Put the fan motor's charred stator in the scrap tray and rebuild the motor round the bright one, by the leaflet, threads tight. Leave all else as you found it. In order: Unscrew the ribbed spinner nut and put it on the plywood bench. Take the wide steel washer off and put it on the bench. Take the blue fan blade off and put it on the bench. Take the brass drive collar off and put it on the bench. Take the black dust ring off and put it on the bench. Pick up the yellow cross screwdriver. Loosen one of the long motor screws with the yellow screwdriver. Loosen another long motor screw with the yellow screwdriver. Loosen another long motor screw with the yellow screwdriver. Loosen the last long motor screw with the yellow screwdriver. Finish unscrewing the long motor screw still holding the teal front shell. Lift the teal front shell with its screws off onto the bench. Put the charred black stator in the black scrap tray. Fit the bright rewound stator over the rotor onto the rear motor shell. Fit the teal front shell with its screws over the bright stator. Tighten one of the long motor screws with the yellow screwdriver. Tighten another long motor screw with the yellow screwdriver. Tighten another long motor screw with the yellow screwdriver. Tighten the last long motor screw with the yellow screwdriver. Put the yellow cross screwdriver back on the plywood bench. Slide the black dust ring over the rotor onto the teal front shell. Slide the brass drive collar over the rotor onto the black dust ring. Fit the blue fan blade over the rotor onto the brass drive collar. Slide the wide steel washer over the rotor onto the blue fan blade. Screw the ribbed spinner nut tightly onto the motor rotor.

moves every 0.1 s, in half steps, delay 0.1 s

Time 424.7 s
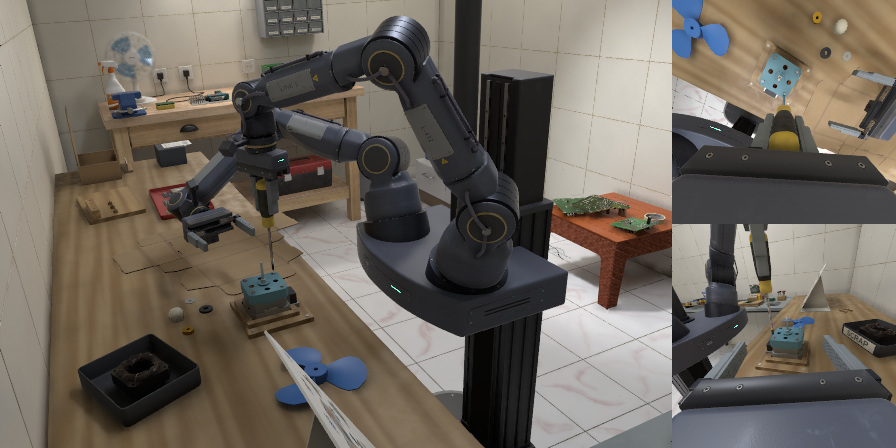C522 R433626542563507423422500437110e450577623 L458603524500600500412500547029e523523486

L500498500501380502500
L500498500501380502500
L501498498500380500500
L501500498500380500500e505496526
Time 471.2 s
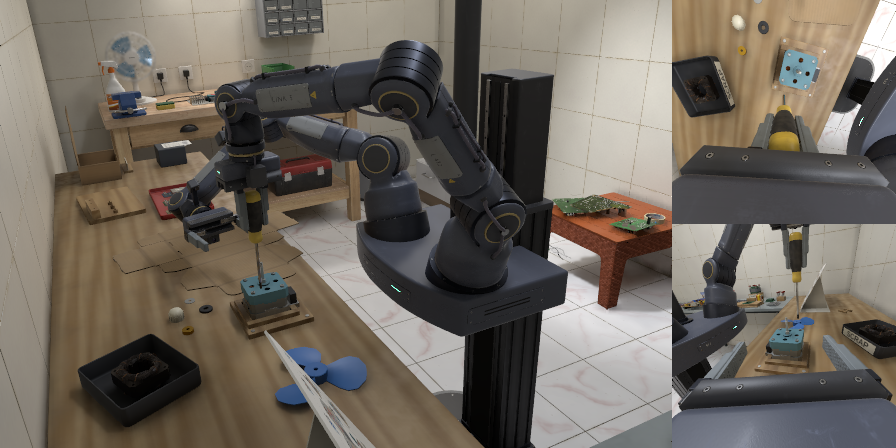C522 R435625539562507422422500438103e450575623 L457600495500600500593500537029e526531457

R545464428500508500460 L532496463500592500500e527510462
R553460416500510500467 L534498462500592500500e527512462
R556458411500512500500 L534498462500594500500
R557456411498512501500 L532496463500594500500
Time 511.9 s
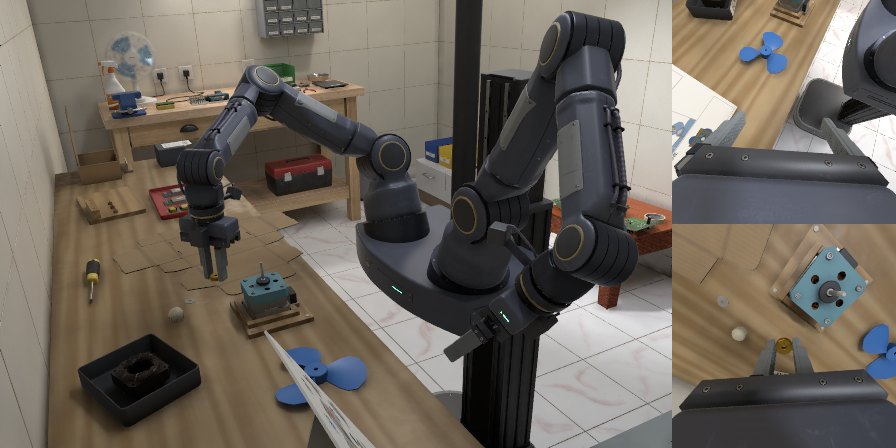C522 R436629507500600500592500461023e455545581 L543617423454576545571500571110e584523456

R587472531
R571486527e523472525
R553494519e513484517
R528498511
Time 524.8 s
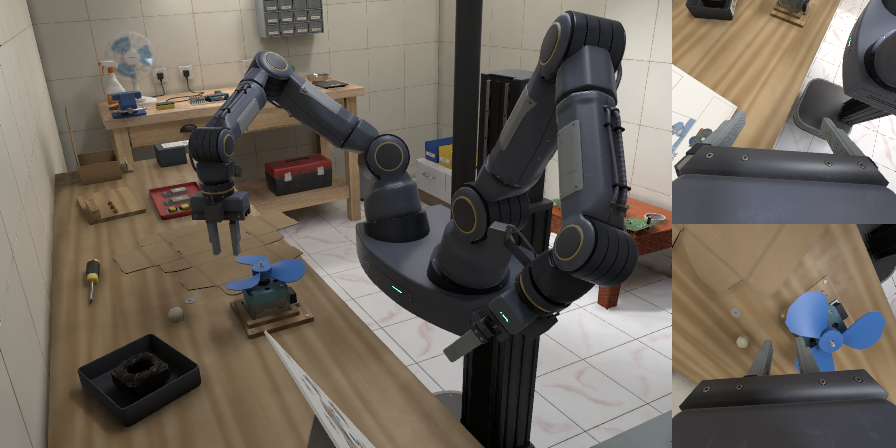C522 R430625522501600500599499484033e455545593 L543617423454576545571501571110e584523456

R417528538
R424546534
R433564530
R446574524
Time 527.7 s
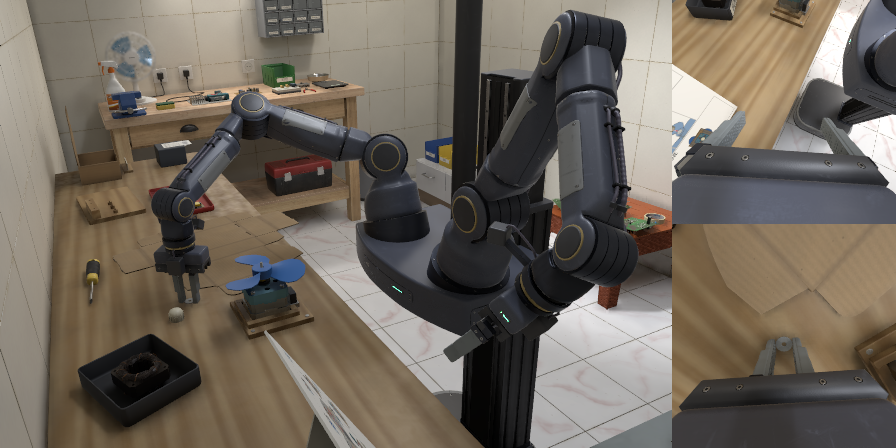C522 R407659532500600500599500484024e444567593 L543617423454576545571500571110e584523456

hold
hold
R503502503
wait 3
R501488502
R502470501
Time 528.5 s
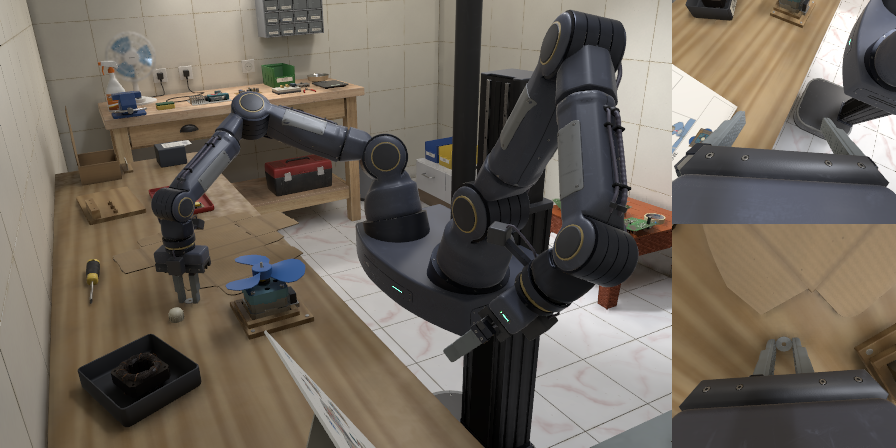C522 R407659532500600500599500484023e444567593 L543617423454576545571500571110e584523456

R504440501
R510418499
R523412492e521458509
R542416485
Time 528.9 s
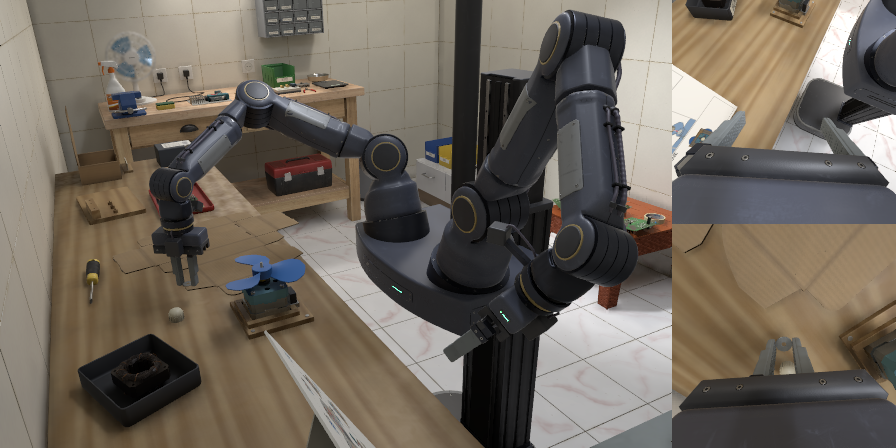C522 R410643531500600500599500484023e448558594 L543617423454576545571500571110e584523456

R557422479
R564430475
R574444473
R581460471
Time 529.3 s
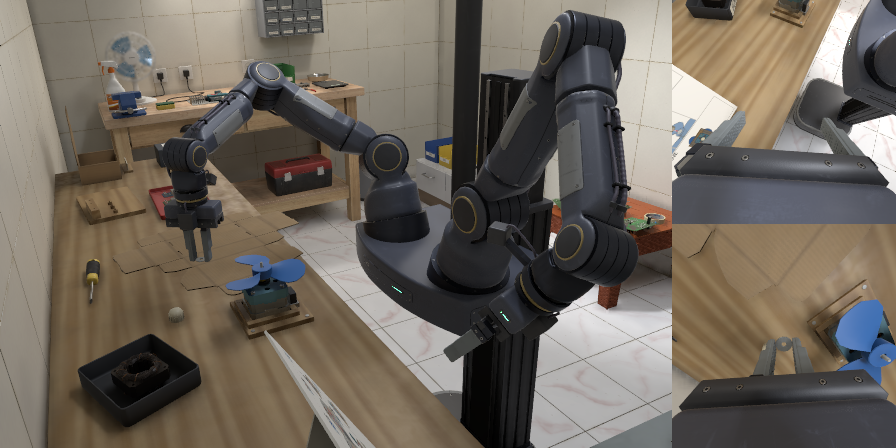C522 R423628526500600500599500484023e454547594 L543617423454576545571500571110e584523456

R588474467
R592484466e515478486
R594490465e512484482
R590494466
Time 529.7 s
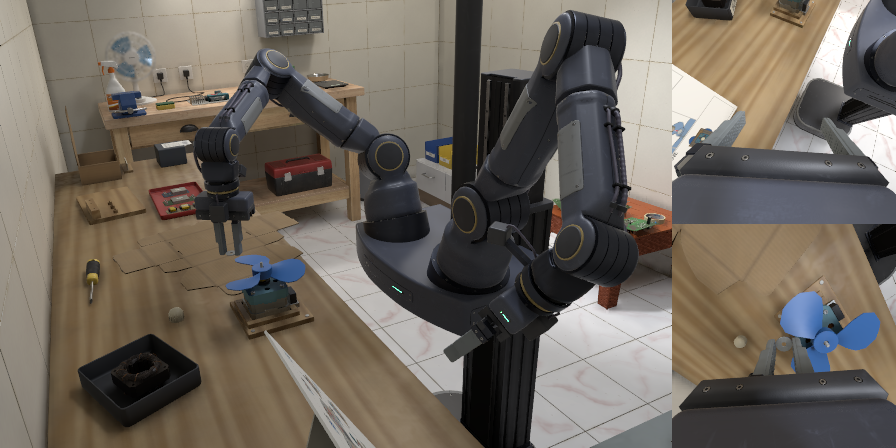C522 R442624518500600501599500484023e458542591 L543617423454576545571500571110e584523456

R574496473
R547498484
R523498492
R508498498
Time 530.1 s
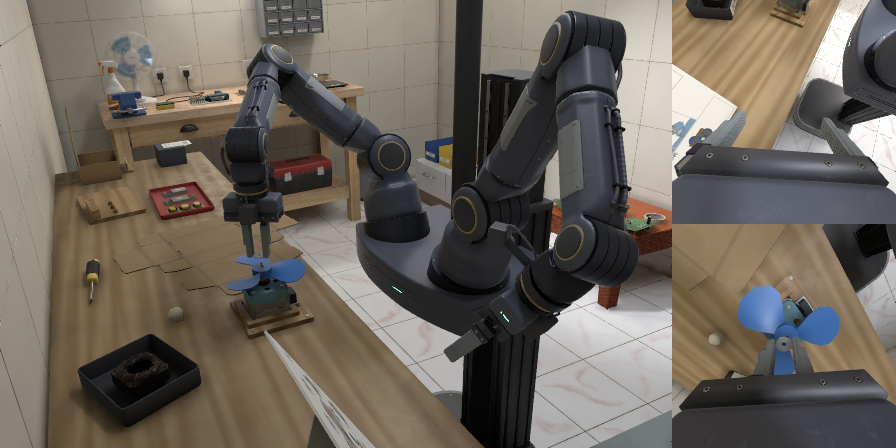C522 R454624513500600501599500484023e460539587 L543617423454576545571500571110e584523456

hold
R501500504
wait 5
R501506502
R501512502
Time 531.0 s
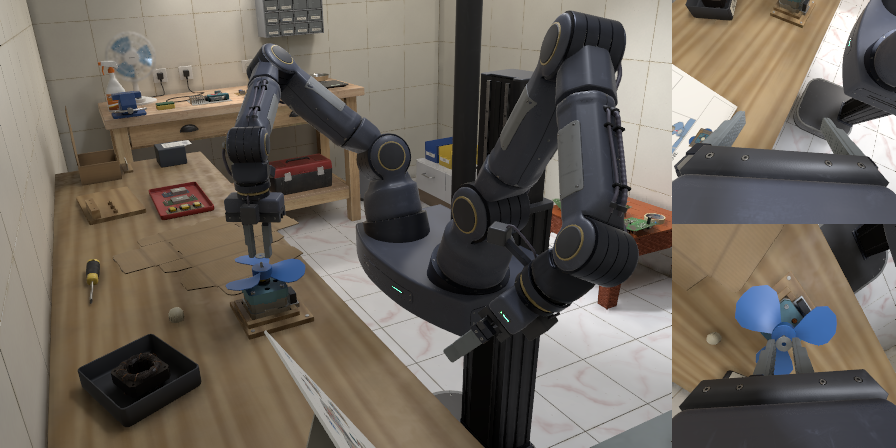C522 R454624514500600500599500484023e459540587 L543617423454576545571500571110e584523456

R501514502
R501514502
R501514502
R501512502
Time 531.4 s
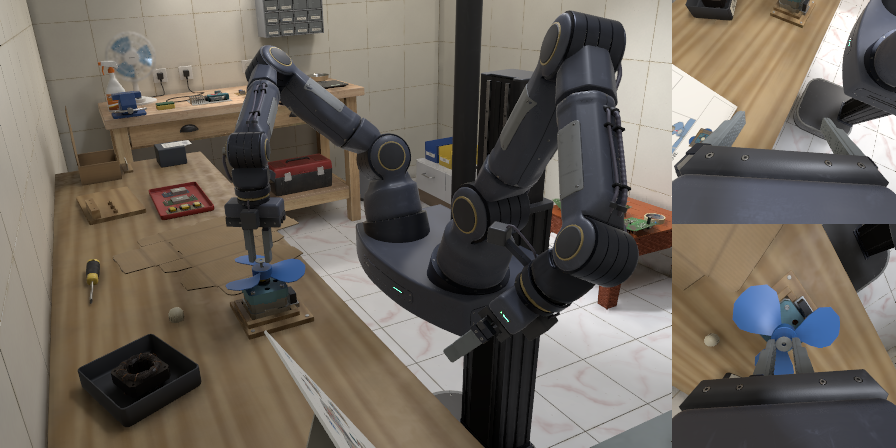C522 R454627513500600500599500484023e459541587 L543617423454576545571500571110e584523456

R501512502
R501512502
hold
hold
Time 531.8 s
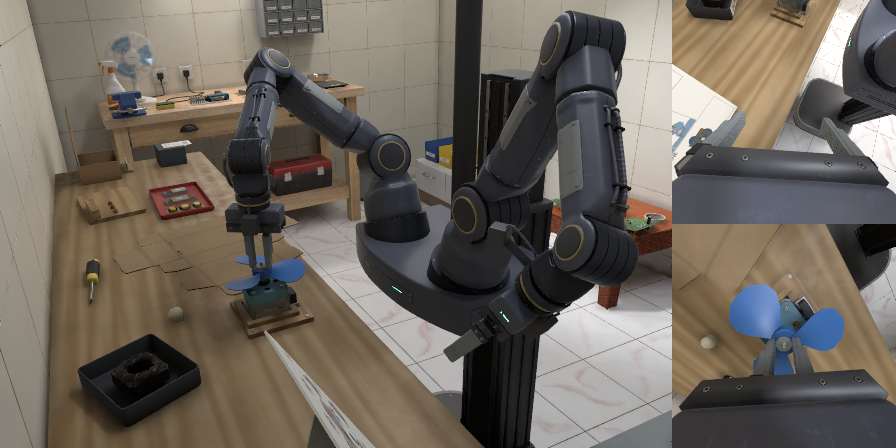C522 R454630513500600500599500484023e458542586 L543617423454576545571500571110e584523456

hold
hold
R503500503500500500510
hold
hold
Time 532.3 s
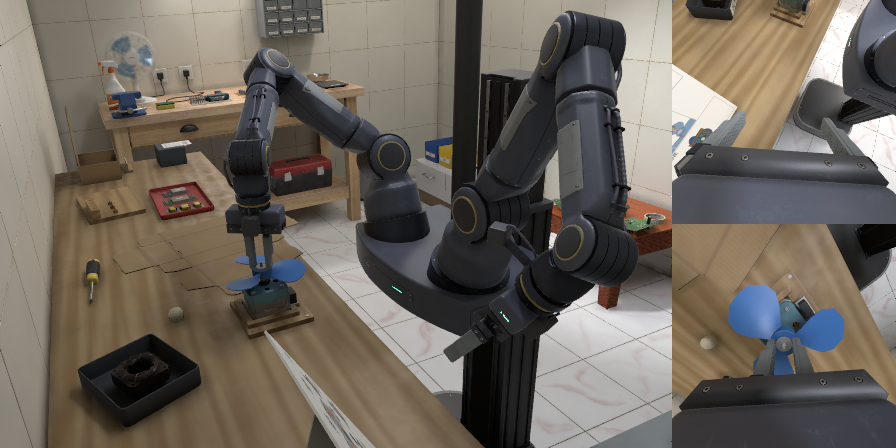C522 R454630513500600500599500484023e458542586 L543617423454576545571500571110e584523456

R501500502
hold
hold
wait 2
R497476503498482501500
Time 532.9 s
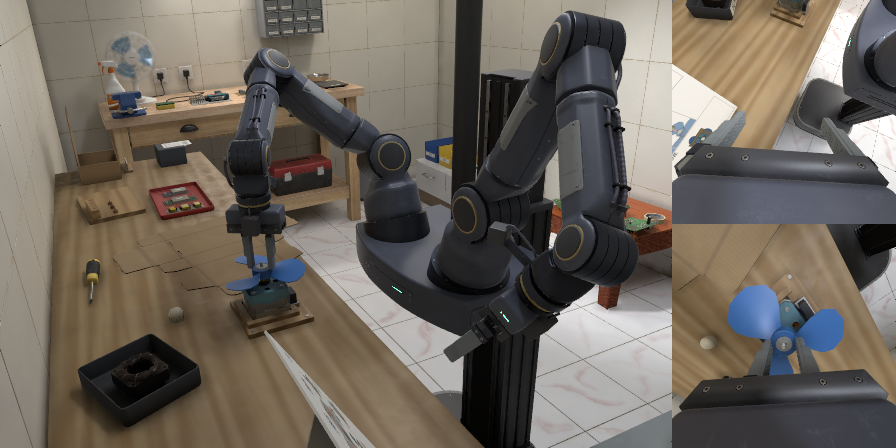C522 R454630513500600501599500484033e458542586 L543617423454576545571500571110e584523456

R486456502498464501511
R455464501500450500500e487516512
R426488501500442500500e470538506
R405502502500438500500e465548501
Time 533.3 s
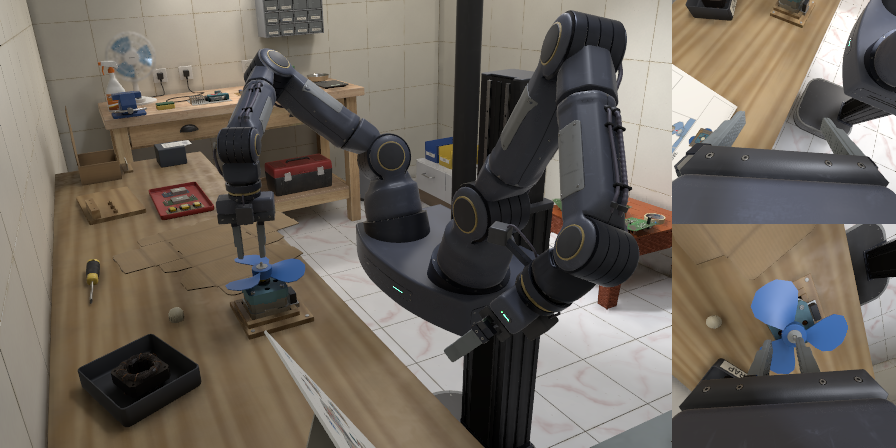C522 R445624513500600500598500518033e455545588 L543617423454576545570500571110e584523456

R403506502501438502500e468548496
R403508502501436502500
R405512502500438500500
R411528500498436501500
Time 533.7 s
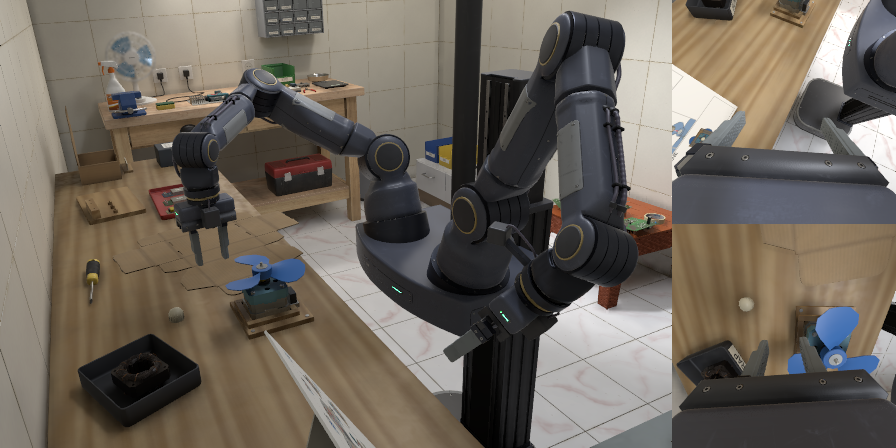C522 R424626513501600500580499560044e449555586 L543617423454576545570501571110e584523456

R421544500499436502500
R435560502501438502500
R443572502501440502500
R459574502499454502500e478560487
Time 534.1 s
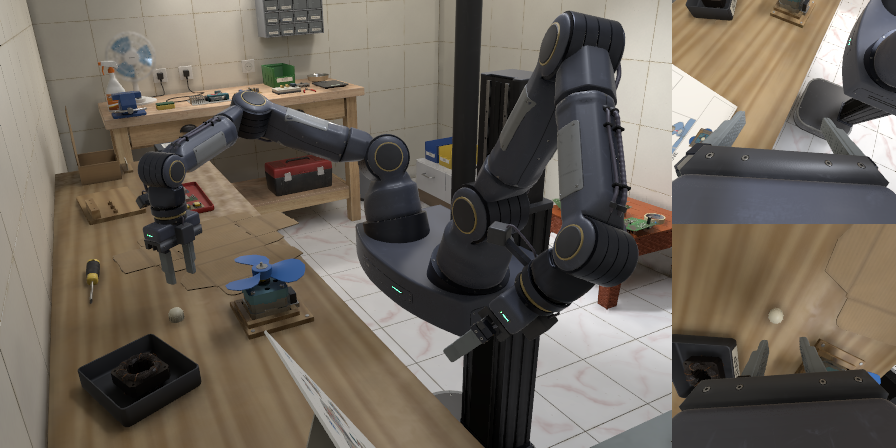C522 R408638513501600501545499589044e443568582 L543617423454576545570500571110e584523456

R475560500499470502500
R488536501
hold
hold
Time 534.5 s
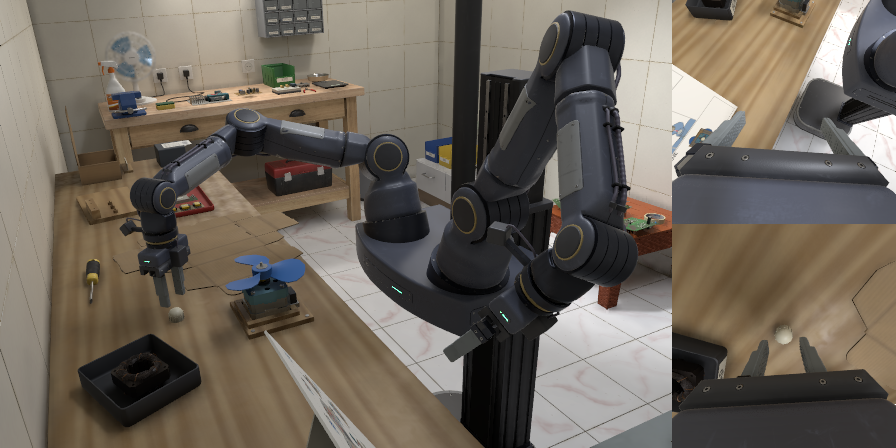C522 R405647513500600500532500595044e441574581 L543617423454576545571500571110e584523456

R502498501
R502498501500498500500
hold
hold
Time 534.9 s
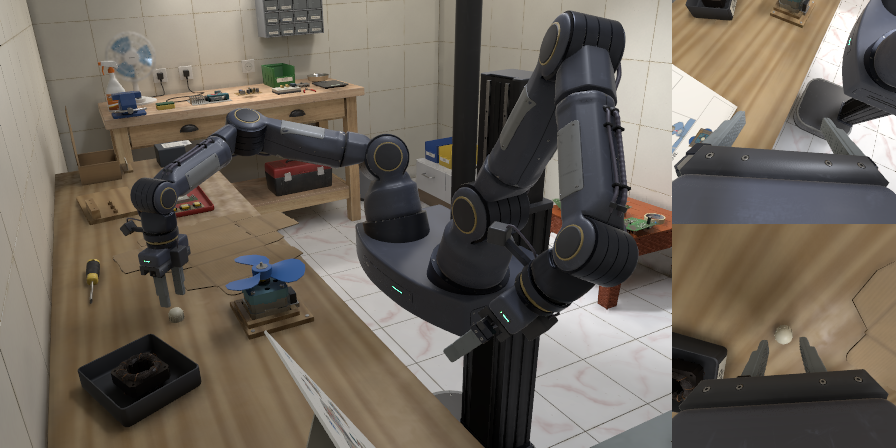C522 R405647513500600500532500595044e441574581 L543617423454576545571500571110e584523456

hold
R501516502
R502534501
R502542501
R501536502
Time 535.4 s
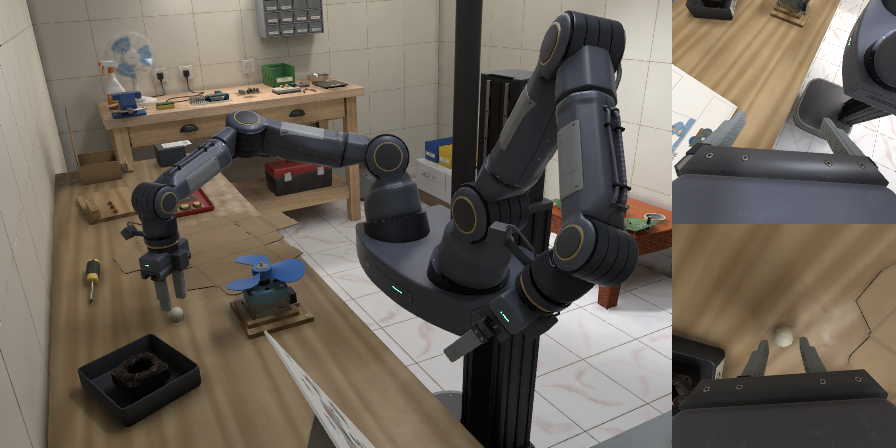C522 R405652513500600500532500595044e441576580 L543617423454576545571500571110e584523456

R501528504
R502524501
R502512501
R501504502
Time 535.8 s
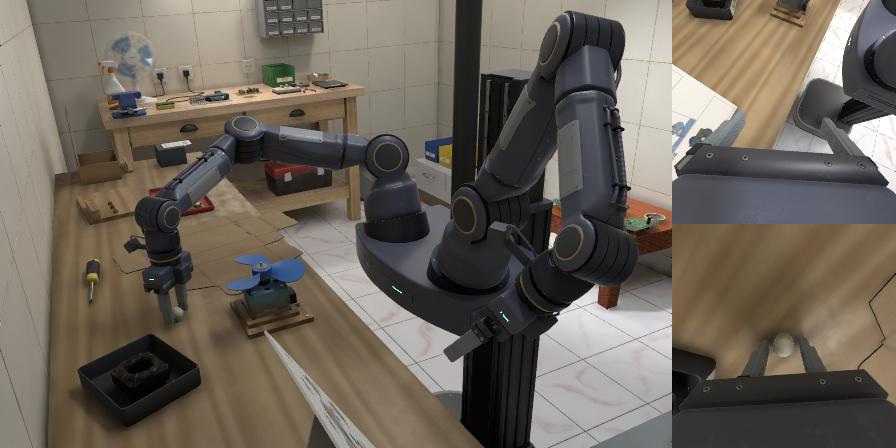C522 R405658513500600500532500595044e440579580 L543617423454576545571500571110e584523456

hold
R501498502500500500460
R501498502500500500460
R502498501500500500460
hold
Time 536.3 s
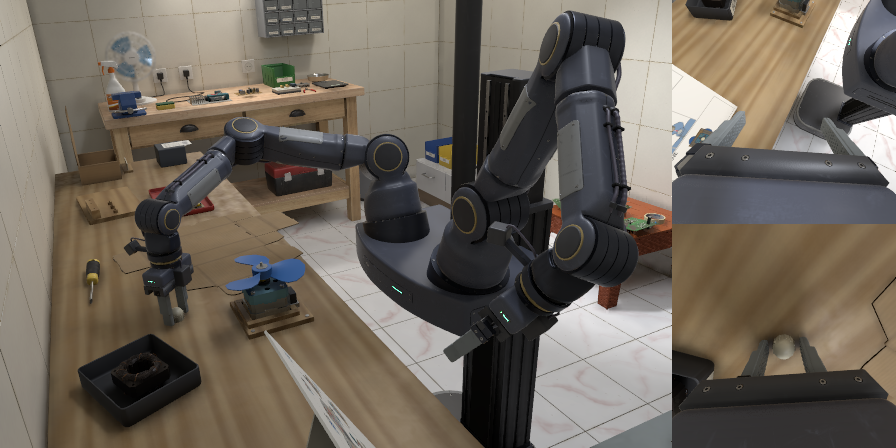C522 R405658513500600500532500595039e440579580 L543617423454576545571500571110e584523456

R501498502498500501469
hold
hold
hold
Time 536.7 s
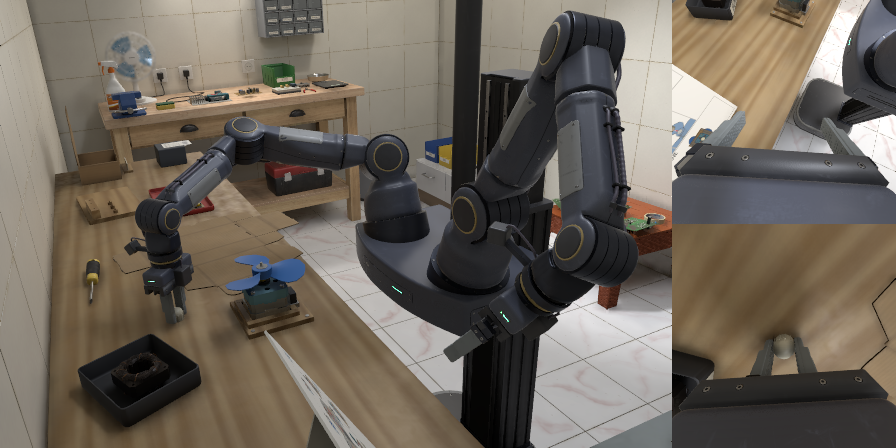C522 R405658513500600500532500595029e440579580 L543617423454576545571500571110e584523456

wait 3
R502480501500488500500 L490500511501502502460
R502456501500472500500 L477502523503502503460
R507426502500450500500e504476509 L457506540505504505460
R517406502500434500500 L438510555508506506460
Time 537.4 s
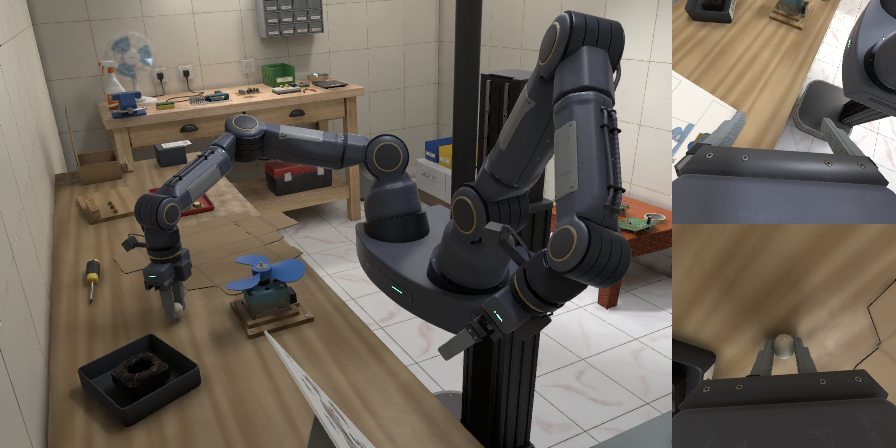C522 R405652513500600500518500598029e441575582 L539617426453575547571500570097e583523456

R538402503500426500500 L426512565508508508460
R558408501500422500500 L421512568509508510460
R573422504500422500500e515458525 L419512569511508510460
R585436503500422500500e513468526 L421512570511508510463
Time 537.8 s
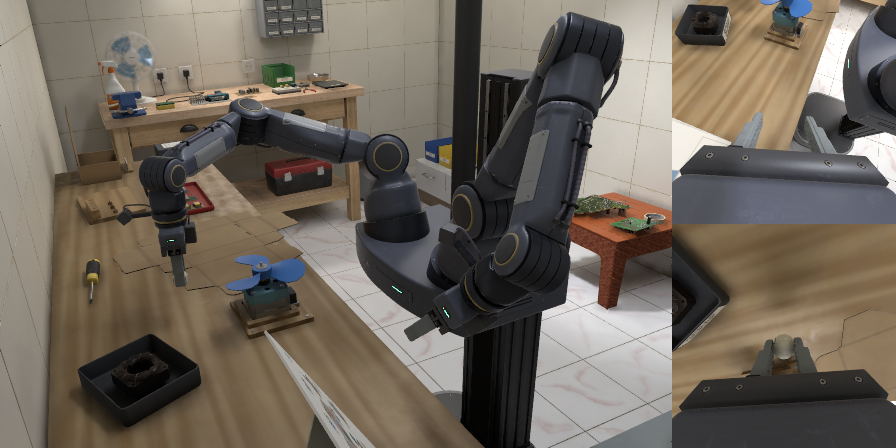C522 R414632513500600500462500593029e444565587 L522620440452569555575500566046e582525452

R598458504502422499500e511476526 L421512570511508510500
R608478503502424499500 L421512568510508508500
R612490502499424498500 L419512569510508508500
R612492502499424498500 L419512571510508508500
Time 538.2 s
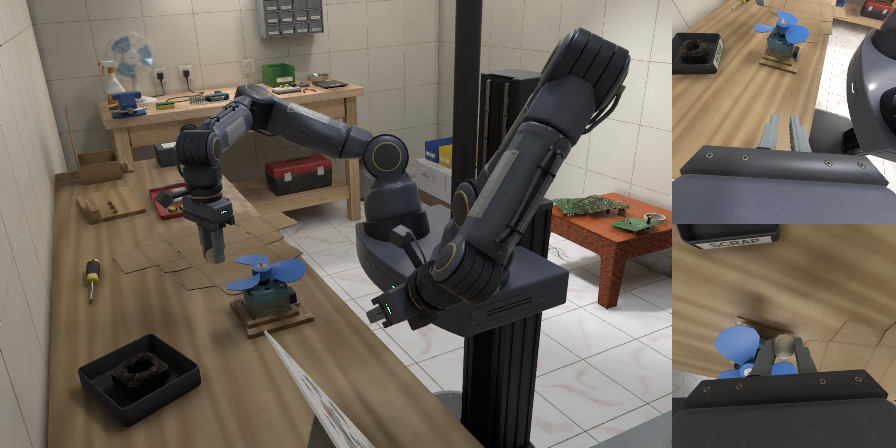C522 R436624513499600500418499557029e446560591 L505623454452561563579500561016e580532441

R594496503499438498500 L421512570511508510500
R568498501500456500500e497506497 L421512568511508510500
R535500501499478498500e497508497 L420512566510508508500
R511500503499492498500e498504499 L420512566510508508500
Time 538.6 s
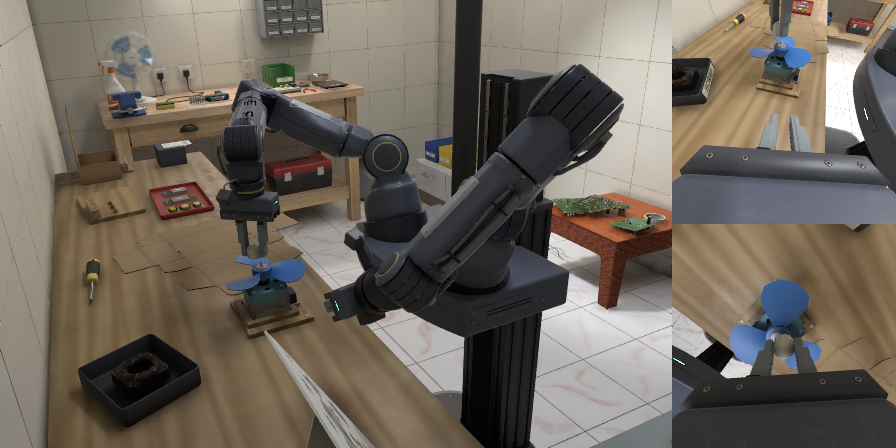C522 R453623514499600500402499519029e447559592 L487626469453552571583500555016e570543429

L423514570510508508500
L428520566510508508500
L448532555510506506500
L469538541507504504500
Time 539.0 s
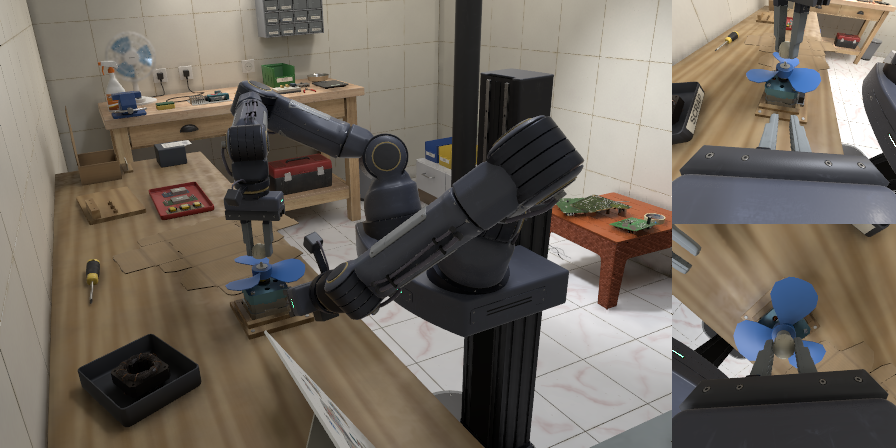C522 R454623514500600500402500517029e447559592 L471631483456544578587500549016e554558420

L488526524503502503500
R502498501 L498508509501500502500
hold
hold
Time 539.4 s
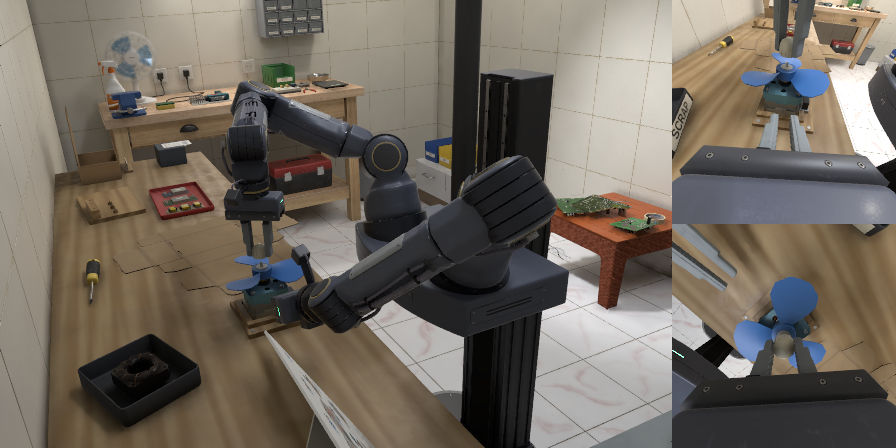C522 R454623514500600500402500518029e447559592 L468635488456541580588500548016e551563418

L502498499
hold
L501498502
R502506499 L496498509
R502514499 L491498521
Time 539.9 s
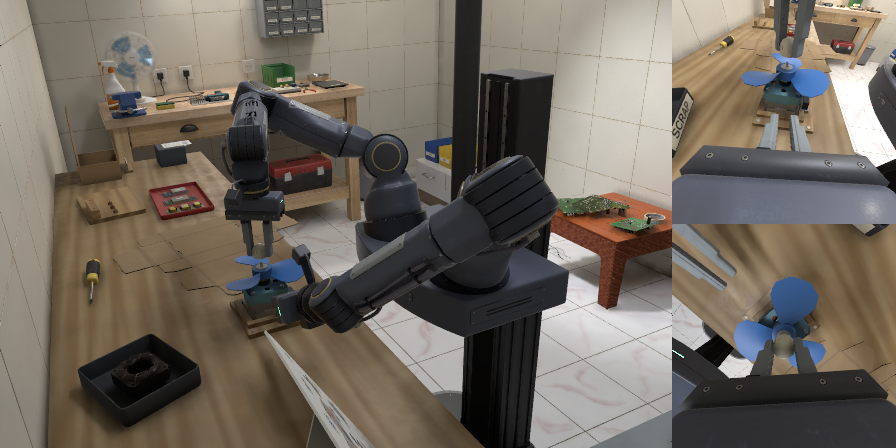C522 R454624514500600500402500518029e447559592 L468635488456541580588500548016e551563418

R500518500 L482500536
R501514502 L477500545
R501512502 L474498550
R502510501 L475498548
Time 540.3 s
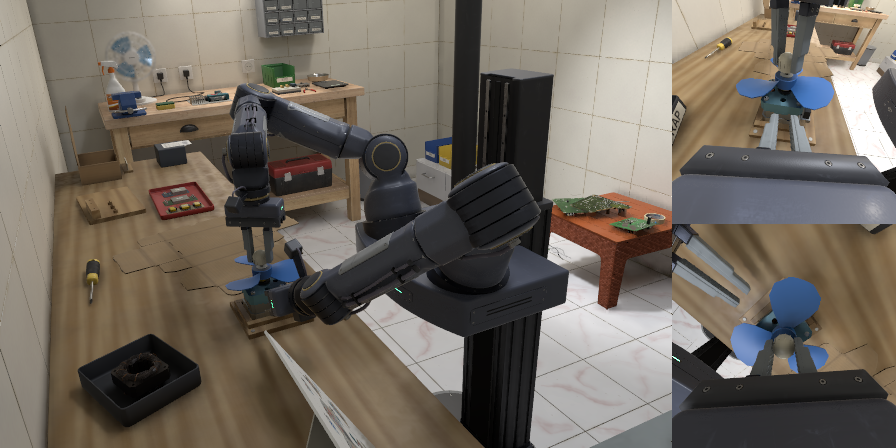C522 R454627513500600500402500518029e446561591 L463635497456541580588500548016e544565419

R502506501 L481498538
L488498524
L495498514
hold
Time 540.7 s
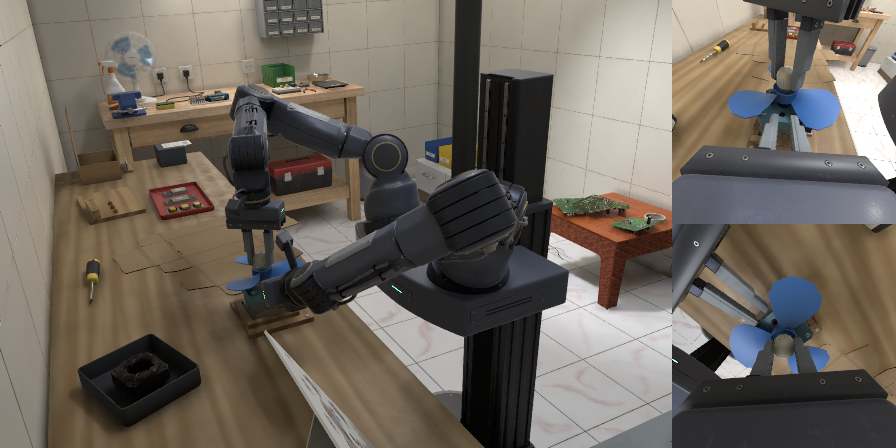C522 R454628514500600500402500518029e446561591 L460635503456541580588500548016e539567420

hold
hold
R502502501500550500500
R502502501500600500500e511478495
R502502501500620500500
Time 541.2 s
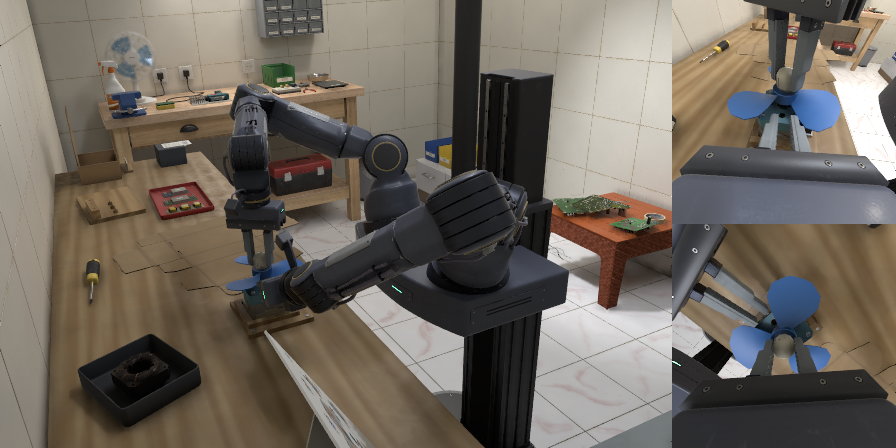C522 R454628514500600500405500531029e446560591 L460635503456541580588500548016e539567420

R500502500500620500500
R500502500499620498500e515470494
R502502501498624501500
R502502501498620501500e517472494 L500500500
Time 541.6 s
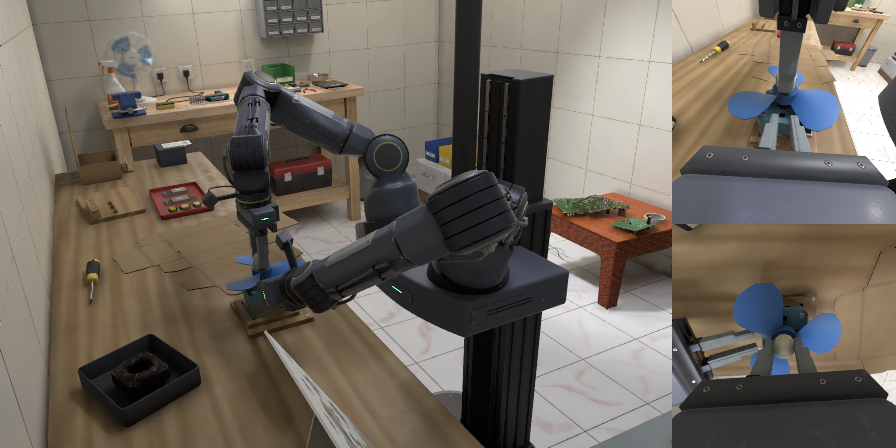C522 R454628514500600500475500597029e451551590 L460635503456541580588500548016e539567420

R502502499500620500500
R500502500499622498500
R502502499498622501500e520472491
R502502501498622501500
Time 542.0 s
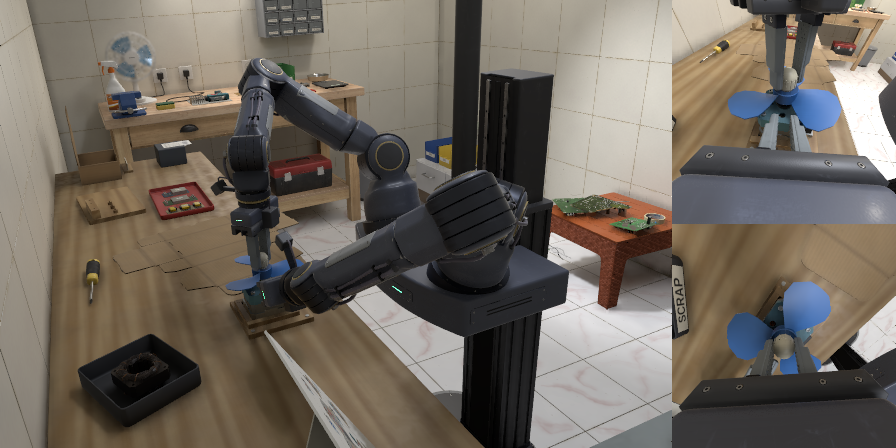C522 R454628514500600501560499580029e455544588 L460635502456541580588500548016e539567420

R500502500498622501500
R500502500498624501500
R500502500500622500500e522476488
R501502502500620500500
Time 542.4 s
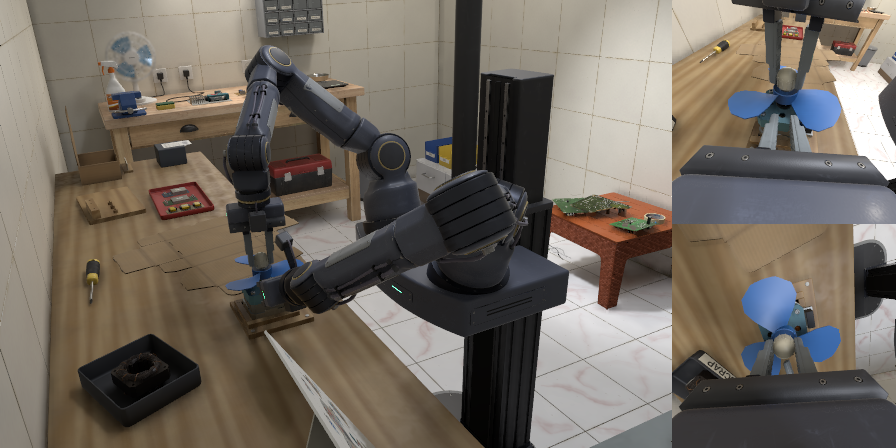C522 R454628513500600500600500503029e461538585 L460635503456541580588500548016e539567420

R501502502498624501500
R502502501498622501500e521478486
R502502501500622500500
R502502501500622500500
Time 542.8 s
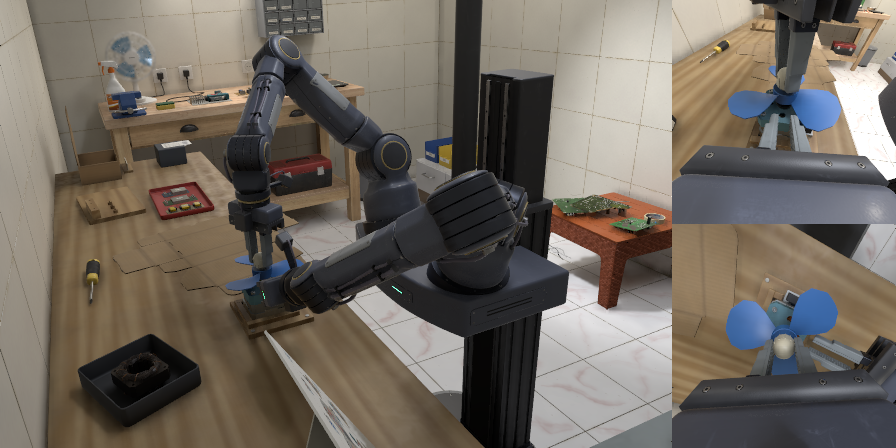C522 R454628514500600500565500424029e466533582 L460635503456541580588500548016e539567420

R502502501500622500500
R502502501500622500500e523484484
R502502501498620501500
R502502501498622501500
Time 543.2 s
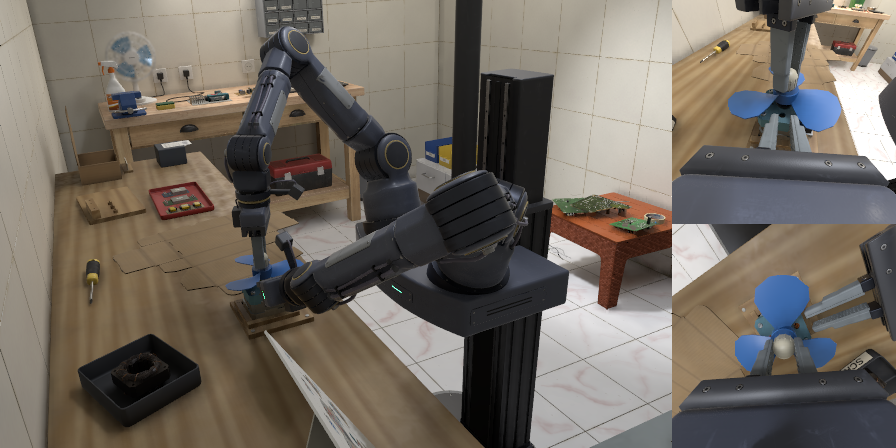C522 R454628514500600500480500402029e471529579 L460635502456541580588500548016e539567420

R502502499499620498500
R502502499499622498500e520488480
R502502499498622501500
R502502499498624501500
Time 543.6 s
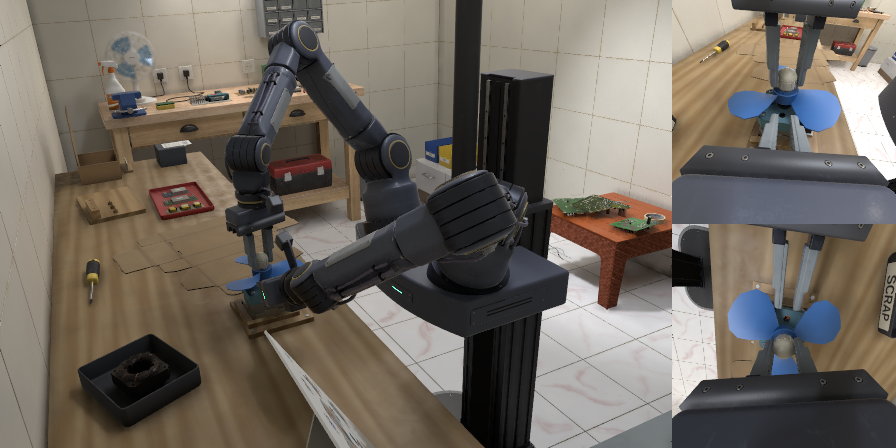C522 R454628514500600500411500454029e477526575 L460635503456541580588500548016e539567420

R502502499500612500510
R502502499500572500500
R502502499498528501500
hold
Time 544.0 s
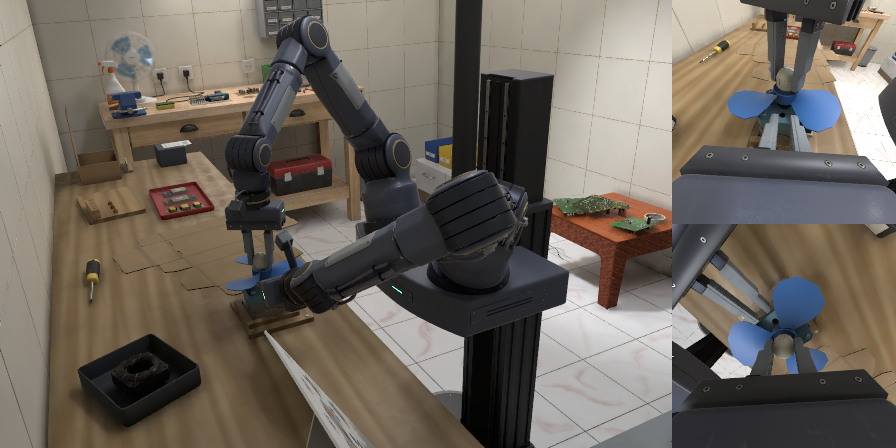C522 R454628514500600501401500517029e480524572 L460635502456541580588500548016e539567420

hold
hold
R501498504500492500500
R501498502500450500500
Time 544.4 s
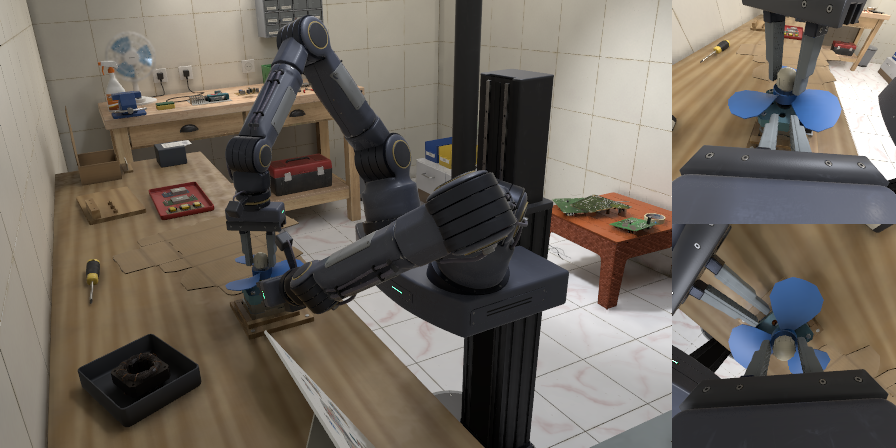C522 R454628513500600500402500517039e480524572 L460635502456541580588500548016e539567420

R501498502500404500500
R501498502500384500500
R502498501500380500500
R502498501500380500500
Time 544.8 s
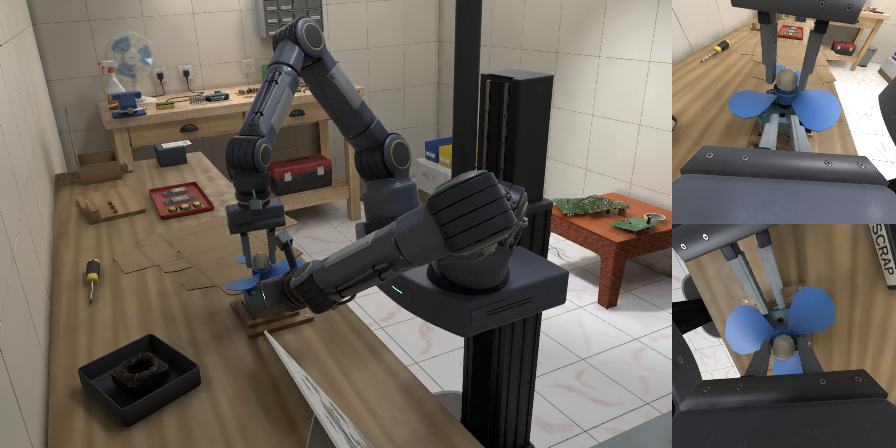C522 R454628513500600500413501451039e476526575 L460635502456541580588500548016e539567420

R501500502500378500500e470518520
R501500502500380500500
R501498502498380501500
R502498501500380500500
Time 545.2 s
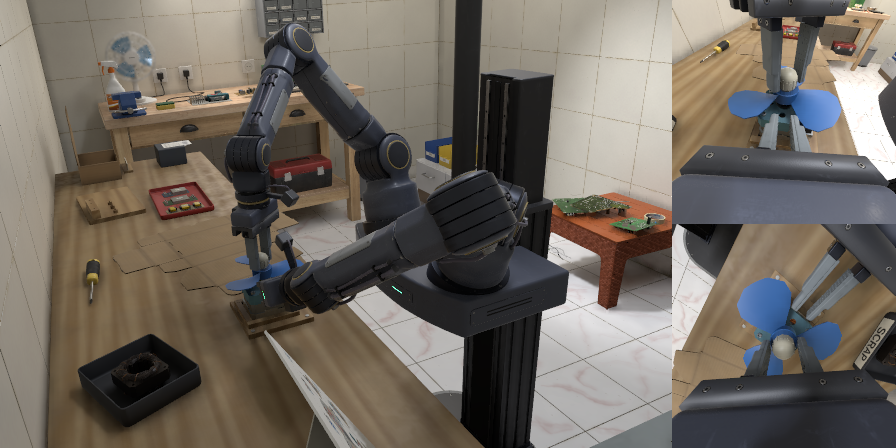C522 R454628513500600500485500401039e471530579 L460635502456541580588500548016e539567420

R503500503500382500500e472522518
R501500502500380500500
R501500502500380500500
R502498499500378500500
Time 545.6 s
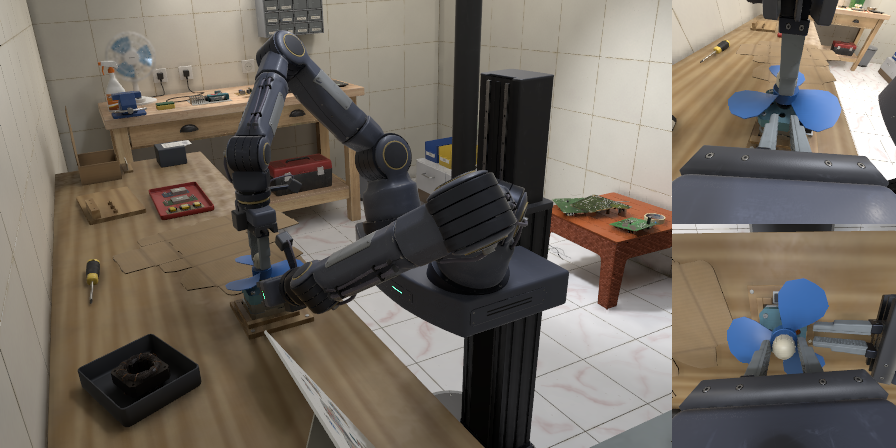C522 R454628514500600500567500425039e465534582 L460635502456541580588500548016e539567420

R502498501501378502500e473526515
R501500502501380502500
R501500502500378500500
R501498502500378500500
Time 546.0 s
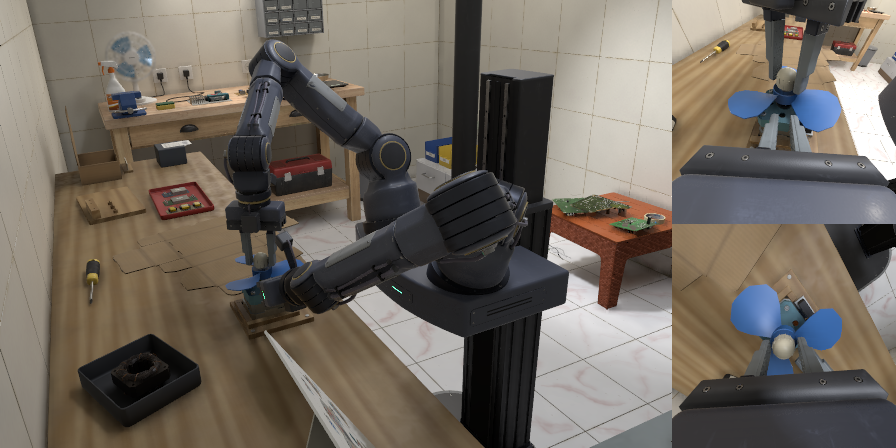C522 R454628513500600500600500506039e460539585 L460635502456541580588500548016e539567420

R502498501500378500500e473532515
R502500501500380500500
R501500502500380500500
R502498501500378500500e476532510
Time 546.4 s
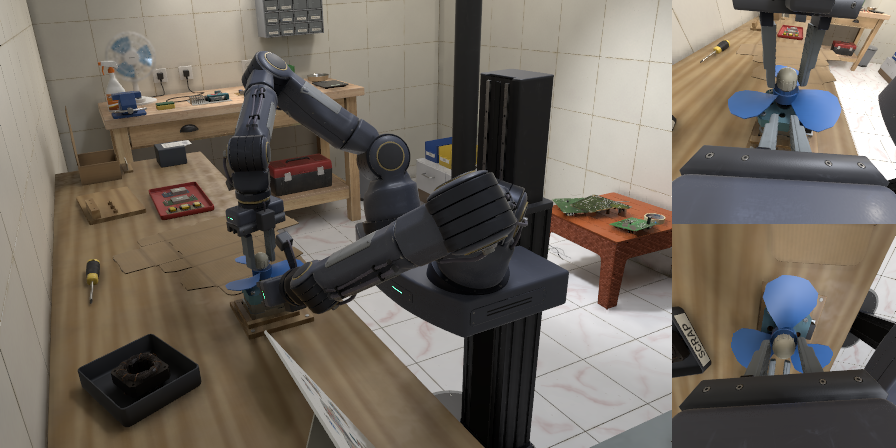C522 R454628513500600500557500582039e455545588 L460635502456541580588500548016e539567420

R502498501500378500500
R502500501500380500500
R501500502498380501500e479536507
R501498502498380501500
